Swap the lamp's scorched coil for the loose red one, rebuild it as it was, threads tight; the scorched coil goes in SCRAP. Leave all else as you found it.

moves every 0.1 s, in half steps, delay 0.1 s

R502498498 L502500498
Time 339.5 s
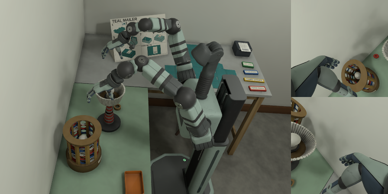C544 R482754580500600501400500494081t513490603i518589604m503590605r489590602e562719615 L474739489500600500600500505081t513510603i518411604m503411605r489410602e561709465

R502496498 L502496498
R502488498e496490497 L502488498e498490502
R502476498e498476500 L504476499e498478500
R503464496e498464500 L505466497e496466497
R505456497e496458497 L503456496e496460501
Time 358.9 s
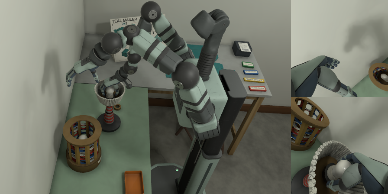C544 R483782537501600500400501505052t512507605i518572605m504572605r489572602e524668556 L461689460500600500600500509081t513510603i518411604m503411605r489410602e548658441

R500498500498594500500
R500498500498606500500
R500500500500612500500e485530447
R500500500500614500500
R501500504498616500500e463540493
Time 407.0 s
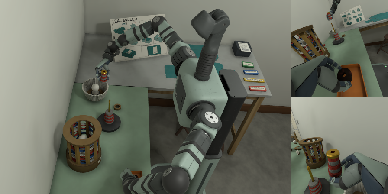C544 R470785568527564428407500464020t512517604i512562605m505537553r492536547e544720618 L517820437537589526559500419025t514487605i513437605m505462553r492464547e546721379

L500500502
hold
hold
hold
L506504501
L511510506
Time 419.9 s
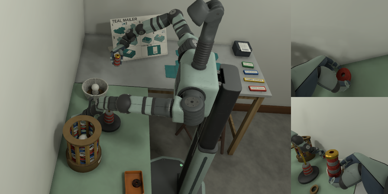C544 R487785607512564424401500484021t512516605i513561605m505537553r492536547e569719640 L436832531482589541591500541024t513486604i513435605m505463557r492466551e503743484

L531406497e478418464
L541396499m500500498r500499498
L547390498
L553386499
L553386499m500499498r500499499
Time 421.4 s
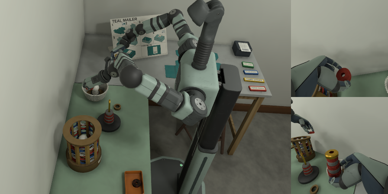C544 R487785607512564424401500484021t512516605i513561605m505537553r492536547e569719640 L456765535482589542591500540024t513486604i513435605m505462553r492464548e505691470

hold
B500502505
B499510519
B498519537
B497526551
B497528555
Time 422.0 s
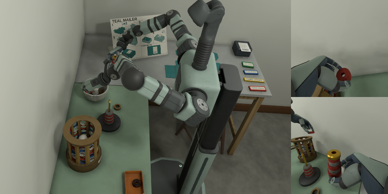C544 R484786602515563424402500481021t512516605i513561605m505537553r492536547e562719635 L456765529480589541590500543024t513486604i513435605m505462553r492464548e508691462

B498527551
B499519537
B499509518
L503498517498500500500
hold
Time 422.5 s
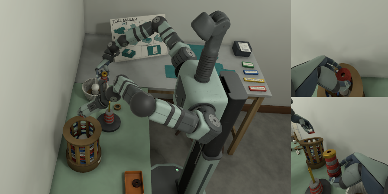C544 R471784566528565429407500464021t512516605i513561605m505537553r492536547e544719617 L456765489473589538581499558024t513486604i513435605m505462553r492464548e517690438

hold
hold
hold
hold
hold
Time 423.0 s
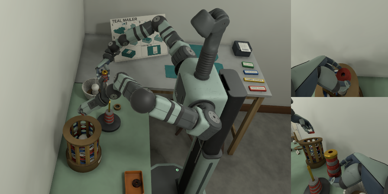C544 R471785569527564428406500465021t512516605i513561605m505537553r492536547e544719618 L456765492474589537581500558024t513486604i513435605m505462553r492464548e517691439

hold
hold
hold
hold
hold
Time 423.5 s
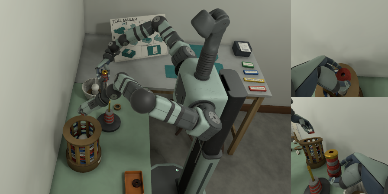C544 R471785569527564428406500465021t512516605i513561605m505537553r492536547e544719618 L456765492474589537581500558024t513486604i513435605m505462553r492464548e517691439

hold
hold
hold
L507502507500508500500
L514506515500518500500
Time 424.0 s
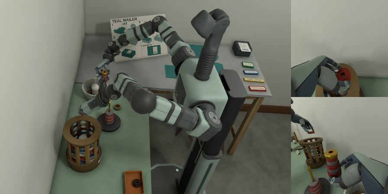C544 R471785568527564428406500465021t512516605i513561605m505537553r492536547e544719618 L456765492474589537581500558024t513486604i513435605m505462553r492464548e517691439

L523514528500532500500
L533520546500546500500
L544528562500562500500
L550532576500572500500
L553536582502574498500
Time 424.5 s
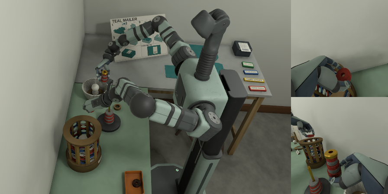C544 R471785568527564428406500465021t512516605i513561605m505537553r492536547e544719618 L461769500485589543594500534024t513486604i513435605m505462553r492464548e516693435

L550538584502574498500
L544542577502566500500
L537540569500554500500
L529536554500536500500e485542528
L522530538502522500500e488536524
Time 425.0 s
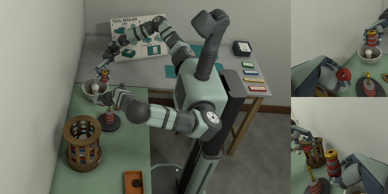C544 R471785568527564428406500465021t512516605i513561605m505537553r492536547e544719618 L475780523515589543595500468024t513486604i513435605m505462553r492464548e512702436

L516524523502510500500e492524521
L510520514e495518519
L507514507e496516513
L505508505
hold
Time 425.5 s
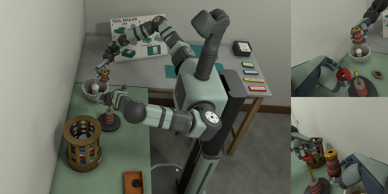C544 R471785568527564428406500465021t512516605i513561605m505537553r492536547e544719618 L478787530519589542591500458024t513486604i513435605m505462553r492464548e510708441

hold
hold
hold
hold
hold
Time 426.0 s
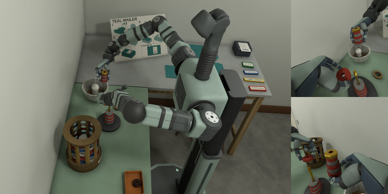C544 R471785568527564428406500465021t512516605i513561605m505537553r492536547e544719618 L478787530519589542591500458024t513486604i513435605m505462553r492464548e510708441

hold
hold
hold
L504498499
L504498501
L506500503
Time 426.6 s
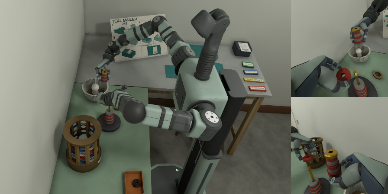C544 R471785568527564428406500465021t512516605i513561605m505537553r492536547e544719618 L478787530519589542591500459024t513486604i513435605m505462553r492464548e510708441

L507500507
L507500509
L507500509
L507500507
L507500507
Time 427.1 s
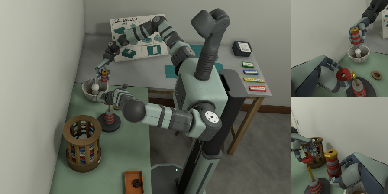C544 R471785568527564428406500465021t512516605i513561605m505537553r492536547e544719618 L479787533519589542591500459024t513486604i513435605m505462553r492464548e510708443

L507500507
L509500508
Rt502515497 L508500510
L508500510
L507500507
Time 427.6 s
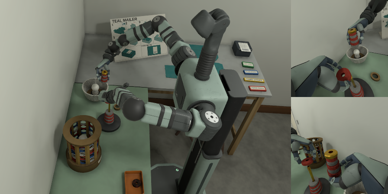C544 R471785568527564428406500465021t512516605i513561605m505537553r492536547e544719618 L480788535519589542591500459024t513486604i513435605m505462553r492464548e510709446

L507500507
L507500507
L507500507
L505500507
L503502505
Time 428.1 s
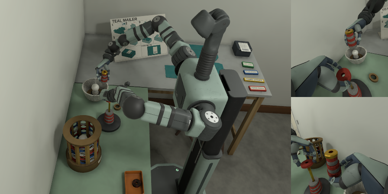C544 R471785568527564428406500465021t512516605i513561605m505537553r492536547e544719618 L482788538519589542591500459024t513486604i513435605m505462553r492464548e510709448

L504504501
L504506499
L502506498
L502506498
L503506496
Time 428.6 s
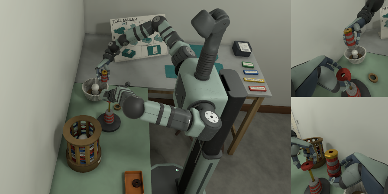C544 R471785568527564428406500465021t512516605i513561605m505537553r492536547e544719618 L482790539519589542591500459024t513486604i513435605m505462553r492464548e510710449

L505506497
L502506498
L504506499
L502504498
L502502498
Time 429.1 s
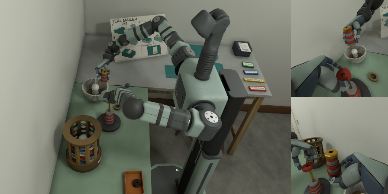C544 R471785568527564428406500465021t512516605i513561605m505537553r492536547e544719618 L482792539519589542591500459024t513486604i513435605m505462553r492464548e510712449

L502502498
hold
hold
hold
L502502498
L502508498
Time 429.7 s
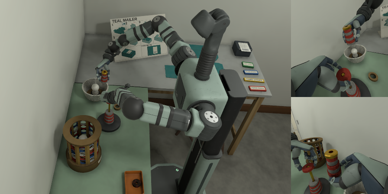C544 R471785568527564428406500465021t512516605i513561605m505537553r492536547e544719618 L482793539519589542591500459024t513486604i513435605m505462553r492464548e510712450

L503518496
L503528496
L502536498
L502542498
L503546496
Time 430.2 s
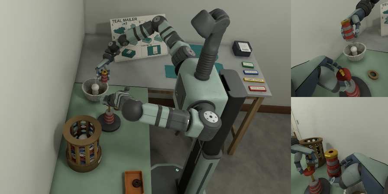C544 R471785568527564428406500465021t512516605i513561605m505537553r492536547e544719618 L482798539519589542591500459024t513486604i513435605m505462553r492464548e509716451

L504544499
L502540498
L504534499
L503526496
L502518498t500491499i501509499r500499499
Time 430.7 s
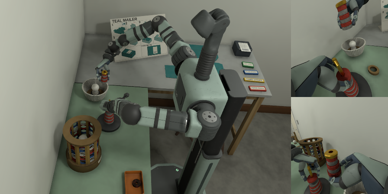C544 R471785568527564428406500465021t512516605i513561605m505537553r492536547e544719618 L482810539519589542591500459024t513486604i513435605m505462553r492464548e509724453

L502512498t500497500i500503500r500500499
L502506498t500501500i500499500r500501500
Lr500501501
Lt500501500r500500501
Lt500501500i500499500
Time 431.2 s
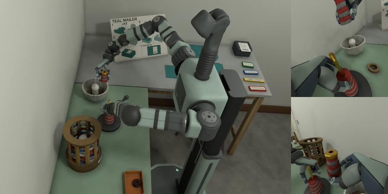C544 R471785568527564428406500465021t512516605i513561605m505537553r492536547e544719618 L482813539519589542591500459027t513487604i513434606m505462553r492465547e509727453

Lt500503500i500497500
Lt500507500i500493500m500501503r500501502
Lt500507500i500493500m500501506r500501504
Lm500502506r500501505
Lm500501506r500501505
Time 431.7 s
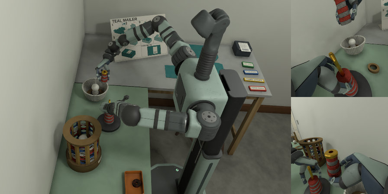C544 R471785568527564428406500465021t512516605i513561605m505537553r492536547e544719618 L482813539519589542591500459035t512493604i513427606m505463555r492465550e509727453

R505498495 L503498496m500500504
R506498489 Lr500500502
R509500481 L501498494
R511500473 L499496492m500500501e499508494
R514502466 L496494485
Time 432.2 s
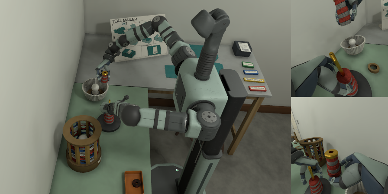C544 R472785566527564428406500465021t512516605i513561605m505537553r492536547e544719618 L482813538519589542591500459038t513495604i513426606m505463562r492466555e509727453

R515502458 L494490477
R518504452 L490482464
R519504449 L490476454
R519504450 L500474439500496500500
R518504454 L517478426500494500500
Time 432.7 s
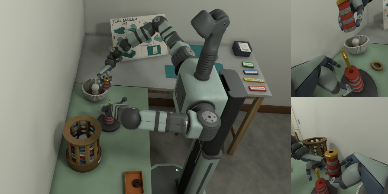C544 R475787556527564428406500465021t512516605i513561605m505537553r492536547e545720618 L479810531519589542591500459038t513495604i513426606m505464562r492466555e509724446

R517504462 L539488413500490500500
R513502470 L557496406500490500500
R510500479 L569506404500492500500e514494417
R506498487 L575514407e519504416
L571520417500504498500e521512425
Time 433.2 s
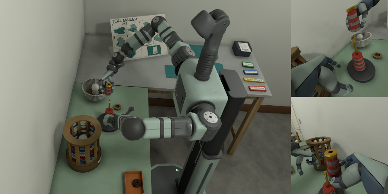C544 R479788547527564428406500465021t512516605i513561605m505537553r492536547e543720617 L489808509515589543594500466038t513495604i513426606m505464562r492466555e511718427

R503498496 L559522429500512498500e524520433
L541520448500512500500
L524516466500510500500
L511508484
L503502494
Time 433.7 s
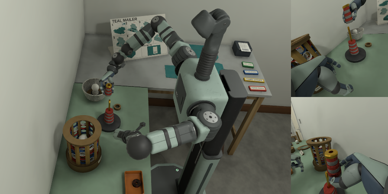C544 R479788546527564428406500465021t512516605i513561605m505537553r492536547e543719617 L503813493518589542591500460038t513495604i513426606m505464562r492466555e516721411

hold
hold
hold
hold
hold
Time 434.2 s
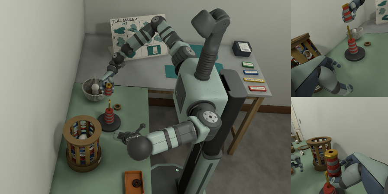C544 R479788547527564428406500465021t512516605i513561605m505537553r492536547e543719617 L503813492519589542591500459038t513495604i513426606m505464562r492466555e516722411

hold
hold
hold
R503498494
R503500492
R506500489
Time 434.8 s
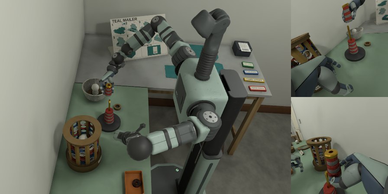C544 R479788546527564428406500465021t512516605i513561605m505537553r492536547e543719617 L503813492519589542591500459038t513495604i513426606m505464562r492466555e516722411

R506500487
R506500487
R506500489
R506500487
R504500487
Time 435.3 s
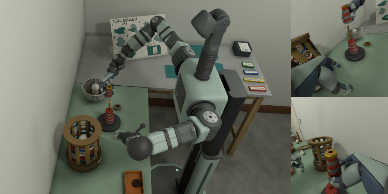C544 R480789544527564428406500465021t512516605i513561605m505537553r492536547e542719617 L503813492519589542591500459038t513495604i513426606m505464562r492466555e516722411

R504500487
R506498487
R506500487
R506500489
R506500489
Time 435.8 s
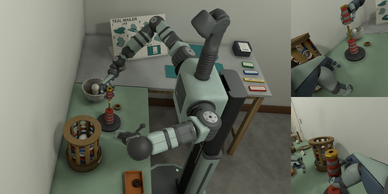C544 R480789540527564428406500465021t512516605i513561605m505537553r492536547e540719616 L503813492519589542591500459038t513495604i513426606m505464562r492466555e516722411

R506500489
R504502489
R503502492
R503504496
R502506498
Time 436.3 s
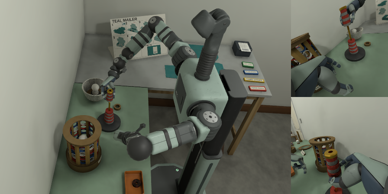C544 R481790538527564428406500465021t512516605i513561605m505537553r492536547e539719615 L503813492519589542591500459038t513495604i513426606m505464562r492466555e516722411

R502506498
R502506498
R502506498
R502506498
R502506498t501515497i502488498
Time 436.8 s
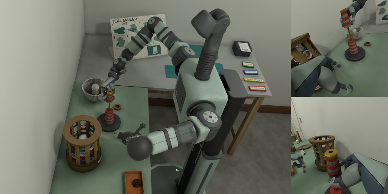C544 R481792538527564428406500465021t512516605i513561605m505537553r492536547e538720615 L503813492519589542591500459038t513495604i513426606m505464562r492466555e516722411

R502506498
R502504498
hold
hold
R502498498
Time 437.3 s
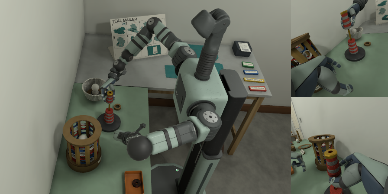C544 R481794538527564428406500465021t512516604i513561605m505537553r492536547e537720614 L503813492519589542591500459038t513495604i513426606m505464562r492466555e516722411

hold
hold
hold
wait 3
R502504498
R502508498
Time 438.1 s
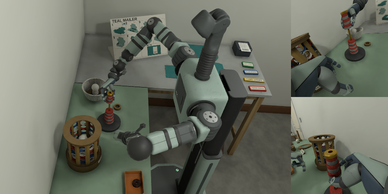C544 R481794538527564428406500465020t512516604i513561606m505537553r492536547e537720614 L503813492519589542591500459038t513495604i513426606m505464562r492466555e516722411

R502516498502500500500
R502522498
R502530498
R502536498
R502538498
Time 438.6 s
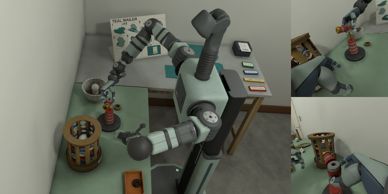C544 R481799538527564428406500465020t512516604i513561606m505537553r492536547e534722613 L503813492519589542591500459038t513495604i513426606m505464562r492466555e516722411

R502536500
R502534500
R502530498
R502524498
R502518500t501511498i500490498
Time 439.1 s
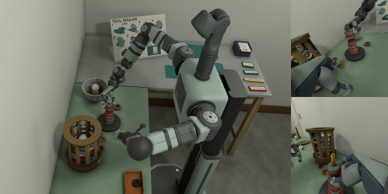C544 R481809538527564428406500465020t512516604i513561606m505537553r492536547e529727610 L503813492519589542591500459038t513495604i513426606m505464562r492466555e516722411

R502510498t500504499i500497499
R502506500t500499500i500501500
hold
Rt500499500i501501500
hold
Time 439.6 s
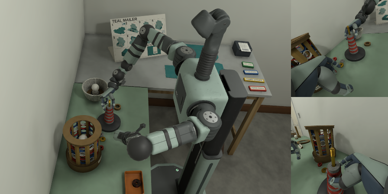C544 R481812538527564428406500465023t513514605i514563606m505537553r492536547e528729609 L503813492519589542591500459038t513495604i513426606m505464562r492466555e516722411

Rt499497500i500503500
Rt500494500i500506500m500499503r500499502
Rt500493500i499508500m500500505r500498505
Rm500500505r500498506
Rm500500505r500499505
Rm500499504r500500504
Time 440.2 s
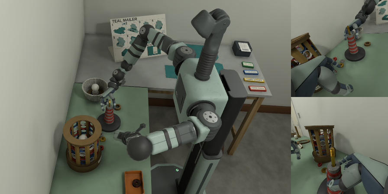C544 R481812538527564428406500465034t512508605i513571606m505537558r492534552e528729609 L503813492519589542591500459038t513495604i513426606m505464562r492466555e516722411

hold
Rm500500502
R500498500
R499496504
R498494512
R497492520
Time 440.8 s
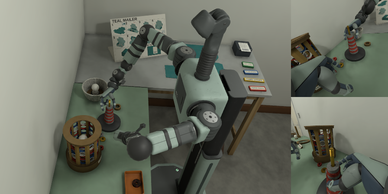C544 R481812539527564428406500465035t512507604i513572605m505536562r492534555e528729609 L503813492519589542591500459038t513495604i513426606m505464562r492466555e516722411

R493484527e514496511
R484476532502498502500
R470470531508494503500
R454466518515490507500
R433466499525484510500
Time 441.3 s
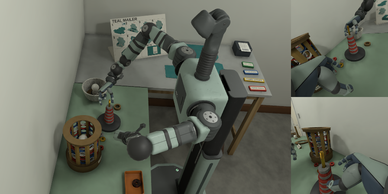C544 R476808546528566430407500463035t512507604i513572605m505537562r492534555e531726611 L503813493519589542591500459038t513495604i513426606m505464562r492466555e516722411

R421468478532478514500
R417476453535474518500
R424488436533474520500
R440508423529474519500
R459530418526474517500
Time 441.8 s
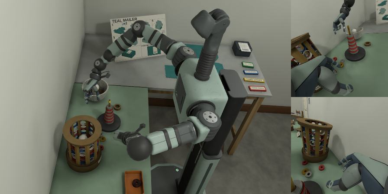C544 R457802540529585456416500446035t512507604i513572605m505537562r492534555e515717596 L502813492519589542591500459038t513495604i513426606m505464562r492466555e516722411

R480556417522474516500
R491570423517474517500
R497572435516476515500
R499560449512482512500
R502542466508488510500
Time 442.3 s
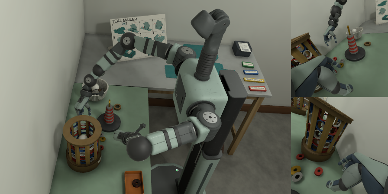C544 R450815522524594477430500429035t512507604i513572605m505537562r492534555e503724574 L503813492519589542591500459038t513495604i513426606m505464562r492466555e516722411

R503524480505492507500
R503510492
R502502498
hold
hold
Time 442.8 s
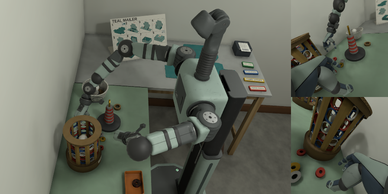C544 R450824515520597484436500423035t512507604i513572605m505537562r492534555e501728568 L503813492519589542591500459038t513495604i513426606m505464562r492466555e516722411

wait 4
R502496502
hold
R504498501
hold
Rt500501500
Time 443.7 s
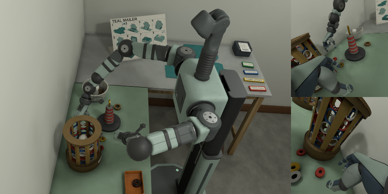C544 R450824516520597484436500423035t512507604i513572605m505537562r492534555e501728568 L503813492519589542591500459038t513495604i513426606m505464562r492466555e516722411

R502500498t500504500i500496500
R505506497i500497500
R510514492t501500500i499500500
R514522488t500502500i500499500
R519530487t500503500i500496500
R521536485t499500500i501500500
